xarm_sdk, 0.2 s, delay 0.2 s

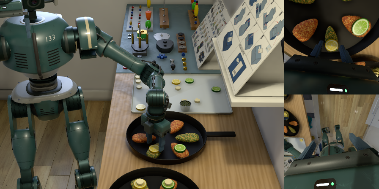R 346 -67 475, 0 0 -100, 0 -100 0, 110. L 506 395 48, 0 -1 -100, 88 48 0, 54. Base. Camera 1650 70 1014, -82 20 -53, 24 97 -1
right.set_servo_cartesian([346.2, -66.9, 475.0, 180.0, 0.0, 0.0])
right.set_gripper_position(850)
left.set_servo_cartesian([506.3, 395.1, 48.3, -180.0, 0.3, 118.9])
left.set_gripper_position(416)
base.move(0.0, 0.0, 0.0)

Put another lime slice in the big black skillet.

right.set_servo_cartesian([346.0, -66.8, 475.0, 180.0, 0.0, 0.0])
left.set_servo_cartesian([467.0, 439.3, 63.8, -180.1, 0.3, 116.9])
base.move(0.0, 0.1, 0.0)
